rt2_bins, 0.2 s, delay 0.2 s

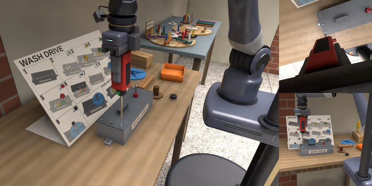R 393 411 252, 2 0 -100, 0 -100 0, 42. Base. Camera 154 855 493, 33 -79 -51, -91 -41 4

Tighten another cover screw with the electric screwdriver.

0 128 128 121 128 128 128 181 128 128 128
